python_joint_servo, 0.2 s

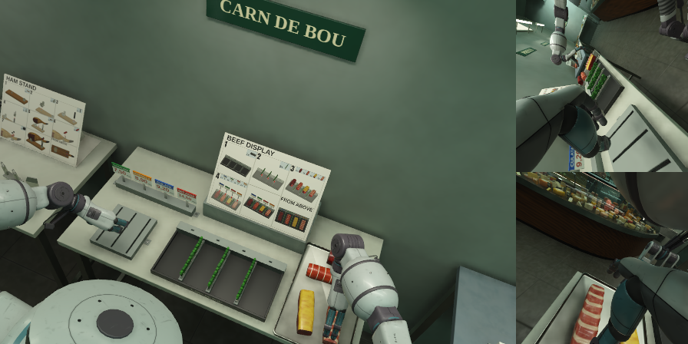R joints 92 49 -89 85 96 -113 -143, 631 -383 103, 3 -13 -99, -100 -6 -2, 119, tips 22 -37 137, 30 152 138, 6 153 139. L joints 16 98 -25 114 136 -30 -111, 547 460 145, 50 2 -86, -5 100 0, 23, tips 21 -36 153, 30 -79 154, 6 -79 155. Torso joints 524. Base. Camera -109 -258 1492, 63 20 -75, 41 -90 11
right.servo_j([1.610, 0.861, -1.560, 1.476, 1.669, -1.968, -2.501])
right.gripper.move(0.119)
right.move_thumb(0.022, -0.037, 0.137)
right.move_index(0.030, 0.152, 0.138)
right.move_middle(0.006, 0.153, 0.139)
left.servo_j([0.278, 1.718, -0.442, 1.983, 2.374, -0.525, -1.934])
left.gripper.move(0.023)
left.move_thumb(0.021, -0.036, 0.153)
left.move_index(0.030, -0.079, 0.154)
left.move_middle(0.006, -0.079, 0.155)
torso.move(0.524)
base.move(0.000, 0.000, 0.000)

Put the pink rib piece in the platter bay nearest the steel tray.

right.servo_j([1.656, 0.842, -1.672, 1.471, 1.660, -1.948, -2.553])
right.move_index(0.030, 0.153, 0.138)
right.move_middle(0.006, 0.153, 0.138)
left.servo_j([0.283, 1.724, -0.447, 1.984, 2.379, -0.526, -1.936])
torso.move(0.523)
